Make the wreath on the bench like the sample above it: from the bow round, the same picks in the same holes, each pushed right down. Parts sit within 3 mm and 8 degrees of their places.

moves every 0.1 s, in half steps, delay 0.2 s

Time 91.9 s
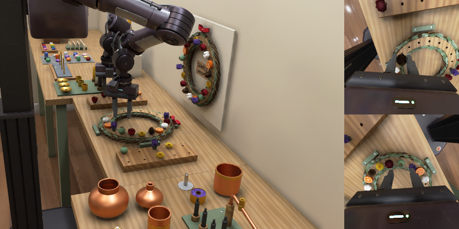C523 R471643561500600500402500518042e509543501 L448639605500600500598500518025e444546672

R570500425500510500500 L497546472500496500500
R568500423498510500500e468464412 L498536494
R570498423498510498500e465466426 L498518502
R567500427500510498500e461474434
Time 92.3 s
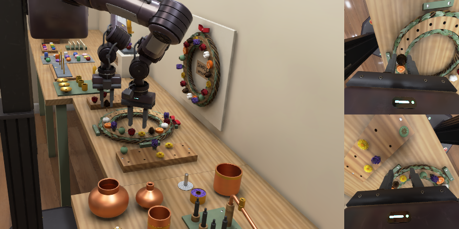C523 R487643543500600500403499526042e502535478 L448647594500600501598500521025e448554664

R559506433500510500500
R551512442500510500500
R534518462500508500500 L498500502
R517520483498506500500
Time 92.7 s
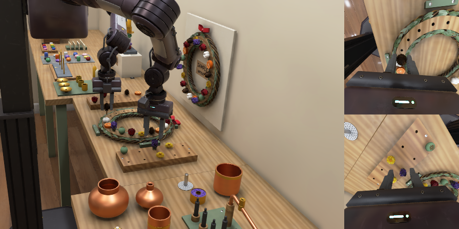C523 R502644527500600500406500533042e494531466 L448649594500600500598500521025e447554664

R504512494498504498500
hold
hold
hold
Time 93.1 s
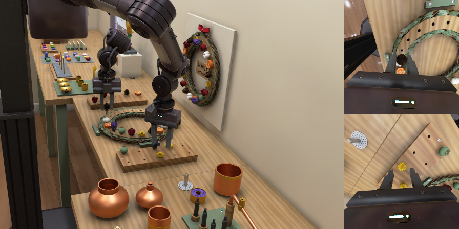C523 R506648523500600500407500537042e494532465 L448649595500600500598500521025e447554664

hold
hold
R498498504 L498500504
hold
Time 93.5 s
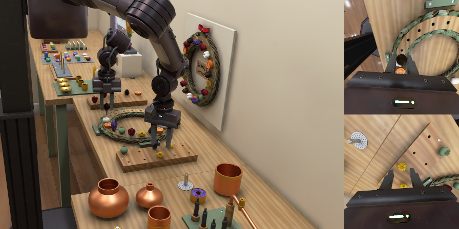C523 R506648523500600500407500537042e494532465 L448649594500600500598500521025e447554664

hold
hold
L498510502
R498498502 L498520504e498502502
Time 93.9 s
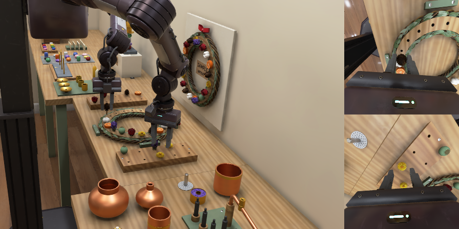C523 R506648523500600500407500537042e494532466 L448649595500600500598500521025e447554664

L498522504e500502500
L500518502
L496514502
L498508500500502500500
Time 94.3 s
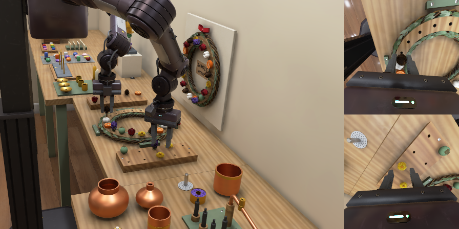C523 R506648523500600500407500537042e494532466 L448653595500600500598500521025e447555664

L498506500500516500500
L498506502498530498500
L498506502498536498500
L498508502500538500500
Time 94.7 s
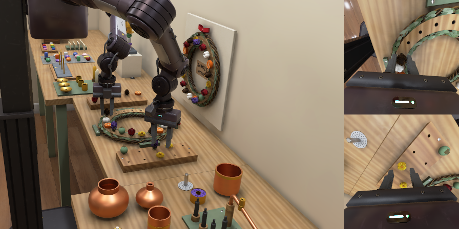C523 R506648523500600500407500537042e494532466 L448655595500600500599500513025e447555664

L498512502502538500500
L498514502500538500500
L498518502500538500500
L498520502500534500500e515494487
